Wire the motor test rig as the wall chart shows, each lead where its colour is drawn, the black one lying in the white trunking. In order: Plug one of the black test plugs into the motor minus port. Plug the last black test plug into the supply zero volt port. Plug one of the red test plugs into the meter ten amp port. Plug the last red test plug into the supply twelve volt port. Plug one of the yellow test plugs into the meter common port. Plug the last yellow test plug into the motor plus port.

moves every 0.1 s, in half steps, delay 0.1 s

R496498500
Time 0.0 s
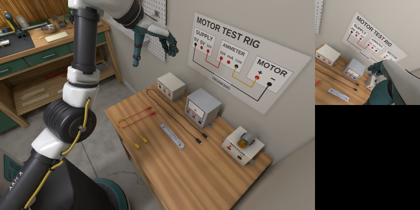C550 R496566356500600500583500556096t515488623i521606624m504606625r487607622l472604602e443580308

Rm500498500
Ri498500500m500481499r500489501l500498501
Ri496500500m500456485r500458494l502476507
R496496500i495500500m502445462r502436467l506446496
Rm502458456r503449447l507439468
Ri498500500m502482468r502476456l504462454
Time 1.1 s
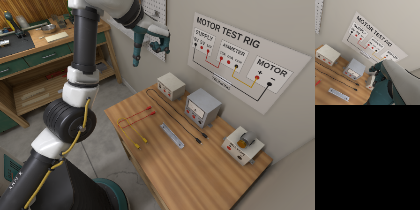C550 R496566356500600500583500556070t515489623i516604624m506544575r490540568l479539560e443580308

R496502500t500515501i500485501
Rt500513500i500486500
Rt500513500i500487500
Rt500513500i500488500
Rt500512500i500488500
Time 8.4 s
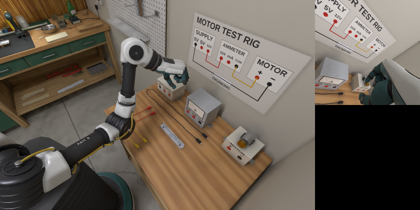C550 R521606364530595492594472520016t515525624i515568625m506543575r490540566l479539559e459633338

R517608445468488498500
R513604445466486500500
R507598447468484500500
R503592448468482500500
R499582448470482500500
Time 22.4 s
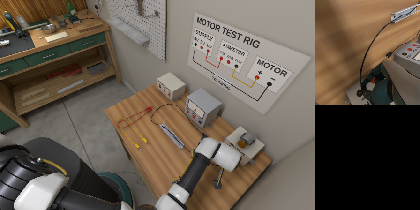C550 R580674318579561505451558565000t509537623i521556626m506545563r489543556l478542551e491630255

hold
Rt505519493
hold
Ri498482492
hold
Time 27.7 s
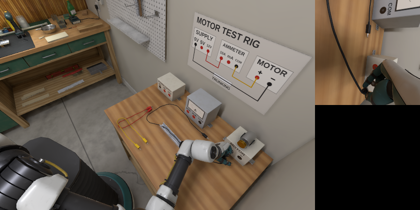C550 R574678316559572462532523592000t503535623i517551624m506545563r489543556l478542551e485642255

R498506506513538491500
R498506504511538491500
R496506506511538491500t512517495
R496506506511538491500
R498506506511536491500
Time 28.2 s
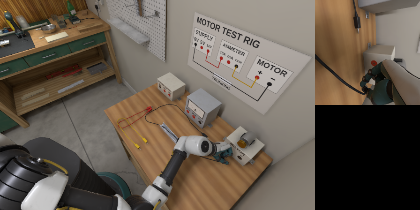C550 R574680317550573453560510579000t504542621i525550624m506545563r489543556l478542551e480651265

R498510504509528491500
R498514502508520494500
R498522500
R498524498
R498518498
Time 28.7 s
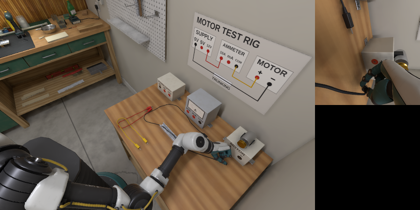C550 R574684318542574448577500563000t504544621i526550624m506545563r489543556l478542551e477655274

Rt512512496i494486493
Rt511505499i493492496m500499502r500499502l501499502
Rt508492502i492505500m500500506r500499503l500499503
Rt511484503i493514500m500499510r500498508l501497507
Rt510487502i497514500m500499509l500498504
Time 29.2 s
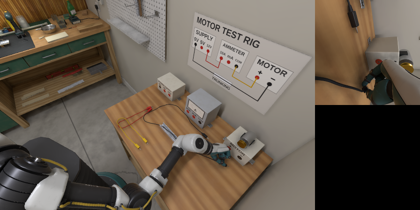C550 R574687318543574448577500563000t504538622i519555625m506544565r490542558l478541552e476656274

Rt508489501i497513500l500499502
Rt503495501i498506501m500500502r500499503l500500502
Rt501499500i499501500r500500502
R496492498
R496478498r500500501l501500501
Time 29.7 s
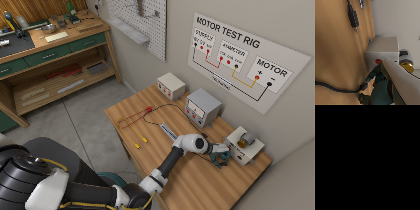C550 R574687318543574448577500563018t516524625i515570626m506543574r490540565l478539557e476656274

R498462500t499501500i500499500l501500501
R498452500
R498456500
R496470498500502500500
hold
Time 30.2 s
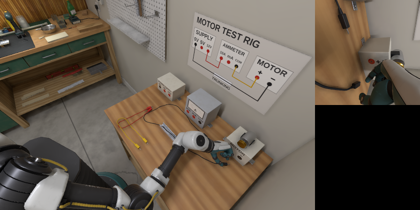C550 R574680318543574448577500563016t515525624i515569625m506543574r490540567l479539559e478654273

R498494500
hold
hold
R496496498500488500500
R496496496498478502500
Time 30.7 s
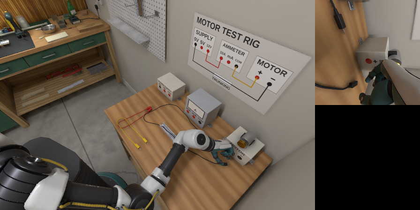C550 R574679318542574448578500563015t515525624i515569625m506543574r490540567l479539559e478654273

R496496494498466502500
R498494494498462504500
R496496494500458504500
R496494496500458504500
R496496496500458504500
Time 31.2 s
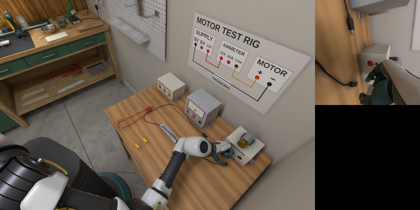C550 R574679318553574459559503580015t515525624i515569625m506543574r490540567l479539559e481648260

R498494496498458504500
R498496494498456504500
R498496494498458504500
R498496496500464504500
R498496498500472504500
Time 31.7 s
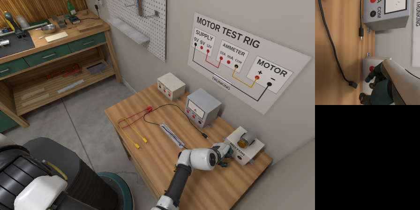C550 R574679318562576478528505596015t515526624i515569625m506543574r490540567l479539559e486633245

R498496498500484502500
hold
hold
hold
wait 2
R496496496
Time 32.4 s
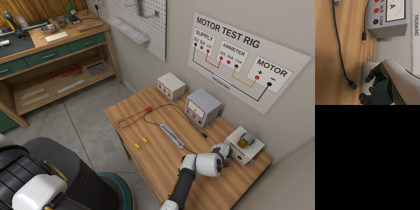C550 R575679318563577486516506599015t515526624i515569625m506543574r490540567l479539559e488626243

hold
hold
hold
R494510498
R494522498
R494532498
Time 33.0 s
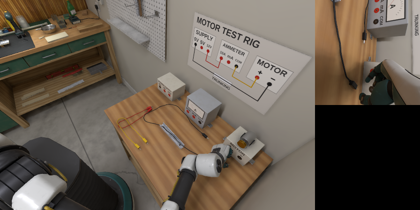C550 R575679317563577486516506599015t515526624i515569625m506543574r490540567l479539559e488625243

R496528500500500498500
R496526500
R496520500
R496512498
hold
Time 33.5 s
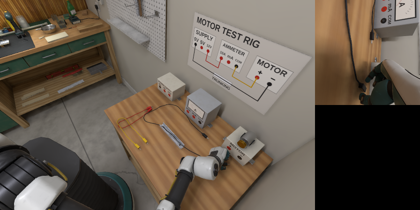C550 R574687318563576486516506599015t515526624i515569625m506543574r490540567l479539559e485635245

hold
hold
Rt500504500i500495500
hold
Rt500504500i500495500
Rt500504500i500495500
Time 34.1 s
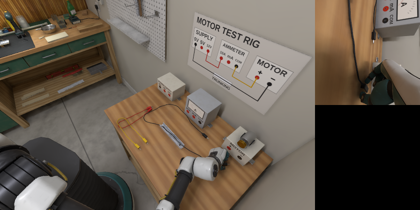C550 R574688317563576486516506599010t515529624i515565625m506543574r490540567l479539559e484636245

Rt500504500i501495500
Rt500504500i501494500
Rt500504500i501494500
R498496500t500504500i501494500
Rt500503499i500496498r500500499
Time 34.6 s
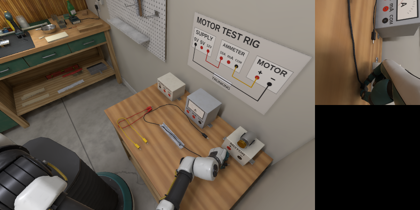C550 R574688317563576486516506599003t515533624i516559626m506543574r490540567l479539559e484636245

Rt501508497i501491496m500500498r500500497l500500499
Rt501510496i501490496m500500497l501500497
Rt501506498i501495498m500500497r500500497
Rm500500497r500500497
Rm500500497r500500497l500500498
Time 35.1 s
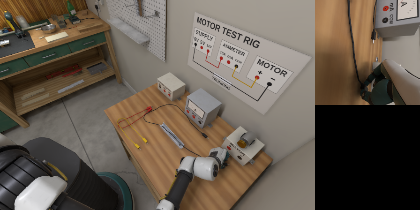C550 R574688317563576486516506599002t515534624i516557625m506544572r490540564l479539557e484636245

R496484498m500500497r500500497l500500498
R496464498
R498446498m500500497r500501498l500501498
R498444498
R496456500
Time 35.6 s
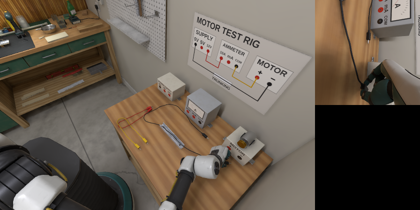C550 R574683317563576486516505599002t515534624i516558625m507544568r490540560l479540554e487630243

R496474500m500500499r500501499
hold
hold
R498494498494492498500t500507498i501493498m500500499r500501499
R500492500488482497500t500508498i501492498m500501498r500501498l500501499
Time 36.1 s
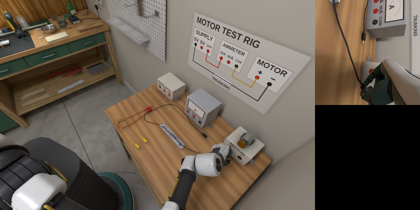C550 R574678317563576486516506599002t515534624i516558625m507544566r490542559l478540553e489622242

R502490500482474493500l500501498
R502492498480470493500t501508498m500501498
R504492498478468493500r500501499
R504490498478466493500
R502492498478466493500
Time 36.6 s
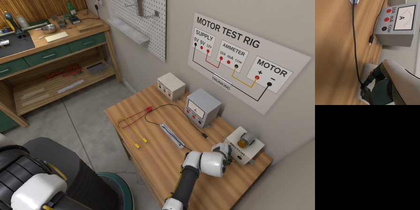C550 R576677318569571489494521598002t515534624i516558626m507545563r490543556l478541551e490621243

R502492498476466493500
R504492498476466493500
R504492500478468493500
R504490498477468491500
R504492498477466491500
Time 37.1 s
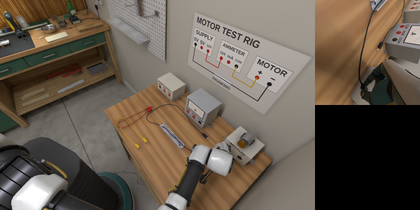C550 R578676318575566496470539587002t515534624i516558626m507545563r490543556l478541551e490625247

R504490496475466491500
R504492498478468493500
R504490498480474495500
R502492498486480497500
R500494498492488497500
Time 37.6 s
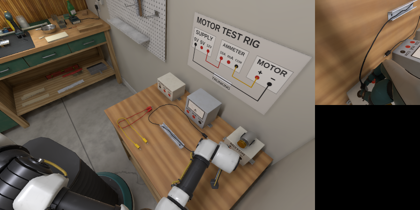C550 R580674318579562504453555569002t515534624i516558626m507545563r490543556l478541551e491629253

R498496498496494498500
hold
hold
hold
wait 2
R500502496500502500500
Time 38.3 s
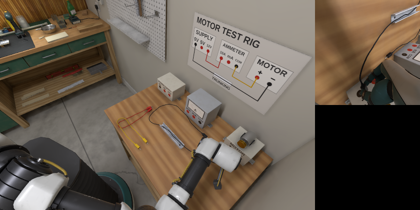C550 R580674318579561506451558565002t515534624i516558626m507545563r490543556l478541551e491630254

R503510492498502502500
R507516492
R510516493498502502500
R508514496498502502500
R508510496498502502500
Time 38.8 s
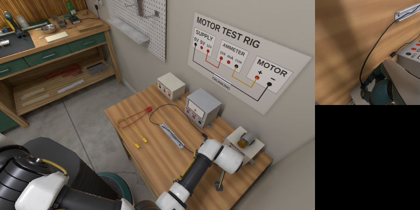C550 R582678316578562504451557565002t515534624i516558626m507545563r490543556l478541551e490632258

R506504500
R506500502498502500500
R506498506
R508496507
R509496509
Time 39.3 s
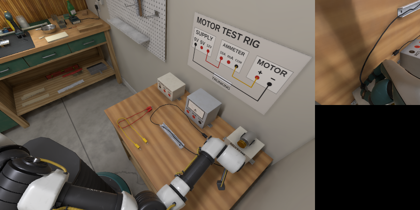C550 R584680317578563502451558565002t515534624i516558626m507545563r490543556l478541551e490635264

R509496509
hold
Rt500508498i501490497
R500494500t500510497i502488496
Rt500512496i502486495
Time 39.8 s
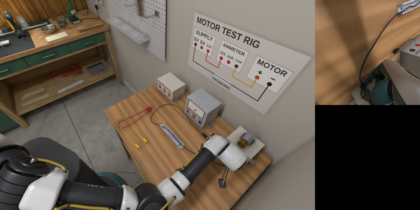C550 R586680318577563502451558565002t516534624i516558626m507545563r490543556l478541551e490636270

Rt500514495i503485494
R502494502500498498500t501523491i504477489
R508494505502494498500t502529487i506471484
R512494507502490498500i505471484
R515494509502490498500t502530486i504470484
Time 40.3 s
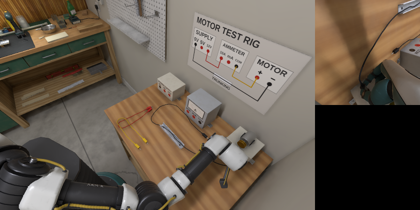C550 R587680318578563504450558564001t516535624i517556625m507545563r490543556l478541551e491636271

R517492511502488496500
R519492515502490496500
R519492515502492496500
R513492511502494496500
R508492505
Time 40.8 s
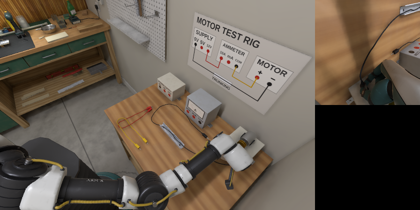C550 R589680320577563510445558561000t519537623i517558626m507545563r490543556l478541551e492634277

R500492498502500496500
R496492496t500514495i502483493
R496492498t501500500i500499500
R496492500502500498500t501498500i500502500
Rt500496500i500504500
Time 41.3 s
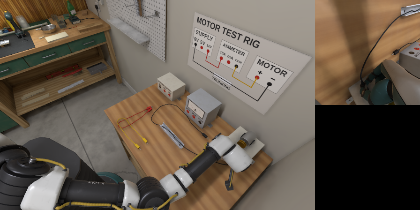C550 R589679320578562511445558560001t519536623i516560626m507545563r490543556l478541551e492634273

Rt498494500i499506499m500500502r500499502l500499501
Rt497493501i499506499m500498506r500500504l500499504
Rt497496501i499503500m500499504r500499504l500499503
Rm500498505l501499505
R492488498t498497500i499502500m500498504r500497504l501499504
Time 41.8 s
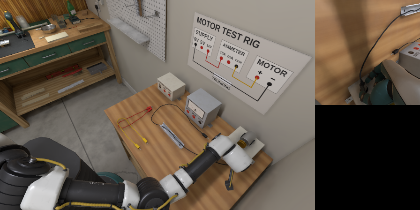C550 R589679320578561511446558560011t517529624i515566625m507544568r490543560l478540554e491634273

R482478501t499497500i500502500r500498504l501499504
R474470504m500500502r500499504l500500502
R472468504m500501502l500500502
R476474503r500500502l500500501
hold
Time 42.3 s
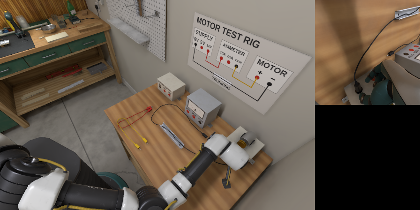C550 R585675320578561511446558560015t515526624i515568626m507542572r490540565l479539559e491634267

Rm499501502
hold
hold
R484496501502510504500
R472496504502520508500
